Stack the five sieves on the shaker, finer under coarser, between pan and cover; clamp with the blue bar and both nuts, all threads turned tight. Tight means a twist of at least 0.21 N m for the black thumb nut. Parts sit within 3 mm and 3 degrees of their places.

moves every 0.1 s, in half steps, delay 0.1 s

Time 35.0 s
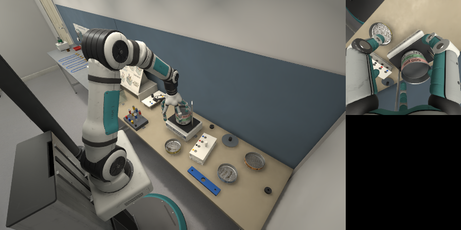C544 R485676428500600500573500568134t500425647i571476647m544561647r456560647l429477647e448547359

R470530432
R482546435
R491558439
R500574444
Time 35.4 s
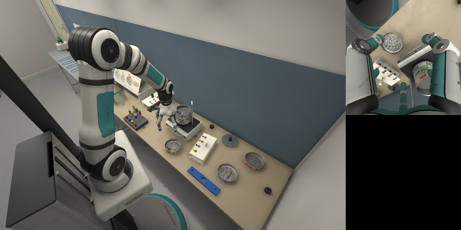C544 R479682414500600500573500569134t500425647i571476647m544561647r456560647l429477647e446544354

R507582447
R509584460
R506574472
R503554483
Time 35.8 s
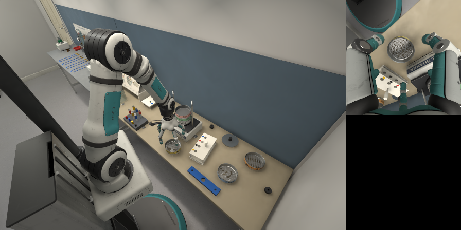C544 R480700404500600500573500568134t500425647i571476647m544561647r456560647l429477647e452549361

R501530493
R501514497
hold
hold
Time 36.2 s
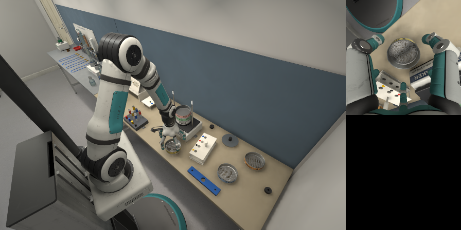C544 R480708402500600500573500569134t500425647i571476647m544561647r456560647l429477647e457553366

hold
R501514497t500504500i498501500m499499500r501498500l503501500
R501532497t500508500i495502500m497496500r503496500l506502500
R500546500t500511500i492503500m495493500r505493500l509503500
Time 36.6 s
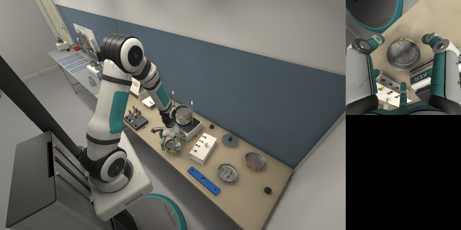C544 R480711402500600500573500569132t500427647i570477647m544560647r457560647l430477647e457554367

R500548500t500510500i490504500m494492500r506492500l510504500
R499540498i490504500m494492500r506492500l511504500
R500528496t500504500i490504500m494491500r506491500l511504500
R501514497t500503500i491503500m494491500r506492500l505501500
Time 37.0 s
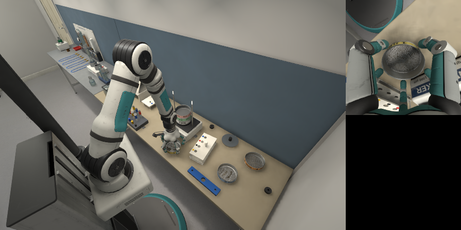C544 R480720402500600500573500569110t500438647i559481647m538552647r463551647l442481647e462561374

R499506498t500505500i496501500m497497500r502497500l505501500
Rt500507500i501499500m500501500l499500500
Rt500498499i496501499m497497499r503496499l505502499
Rt500502499i488504498m492489498r508489498l513504498
Rt500507499i480507497m487482496r513482496l520506497
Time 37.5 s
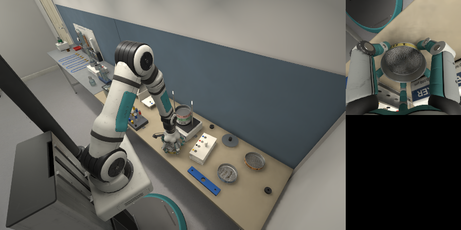C544 R480722402500600500573500569102t500440647i557482647m535548647r466547647l445482646e463562375

R501496497t500511500i480507497m488483497l520507497
R501486497r512485497l520508497
R499472498
R498448501t500510499
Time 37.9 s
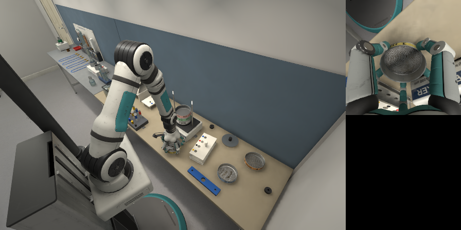C544 R480720402500600500573500569099t500441647i555481646m534545646r467545646l446481646e462562374

R496426502
R494410510i481508497
R491402518
R491400527
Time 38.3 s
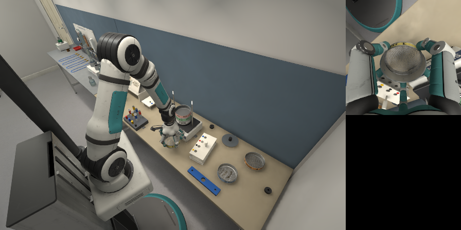C544 R480704404500600500573500568099t500441647i556481646m534545646r467545646l446482646e456552365

R494402532
R499408537
R501416542
R508428547
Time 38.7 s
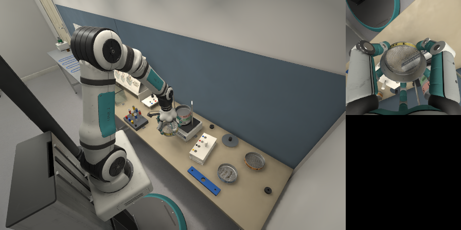C544 R479684412500600500573500569099t500441647i556481646m534545646r467545646l446482646e446544354

R516440553
R524454555
R532468553
R542480555
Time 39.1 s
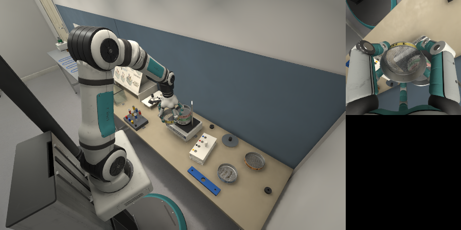C544 R483672425500600500573500569099t500441647i556481646m534545646r467545646l446482646e446545355

R551488555
R555496555
R553500551
R541500535
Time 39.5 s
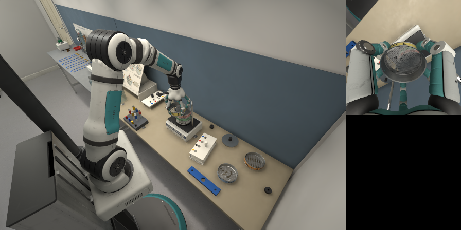C544 R493671436500600499573501569099t500441647i556481646m534545646r467545646l446482646e451549362

R523500519
R510498506
R503498501i481509497r510484497l520507497
hold
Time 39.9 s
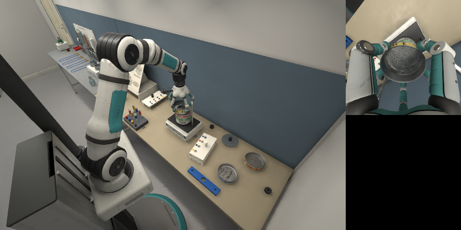C544 R498671440500600500573500569099t500441647i556481646m534545646r467545646l446482646e454553367

hold
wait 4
R505498502
R510502506
R513512507
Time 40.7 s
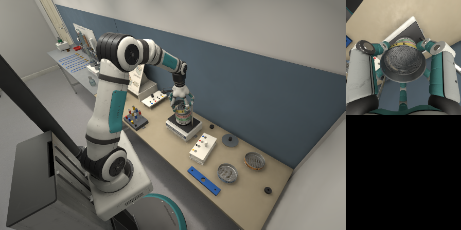C544 R499671441500600500573500569099t500441647i556482646m534545646r467545646l446481646e455554368

R510518506
R506520504i481508497r512485497l520508497
R502518499
R501516497
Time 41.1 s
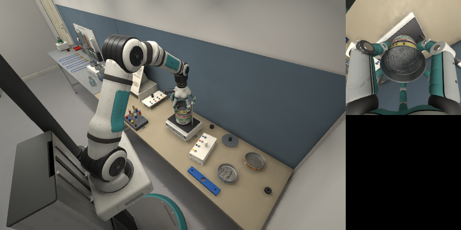C544 R501676443500600500573500569099t500441647i556482646m534545646r467545646l446481646e457556370

R498510496
R498506496
hold
hold
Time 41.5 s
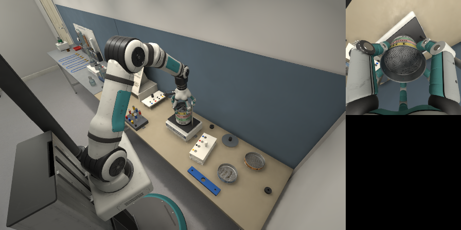C544 R501678443500600500573500569099t500441647i556482646m534545646r467545646l446481646e457557371

Rt500507499i485506498m491488498r508488498l515506498
R499496498t500502500i495502500m497496500r503496500l505502500
Rt500499500i501500500m500501500r500501500l499500500
R500494496
R500492496t500499500i501500500m500501500r500501500
R498492496t500499500m501500500l499500500
R499486498t500497500i503499500m502502500r498502500l498499500
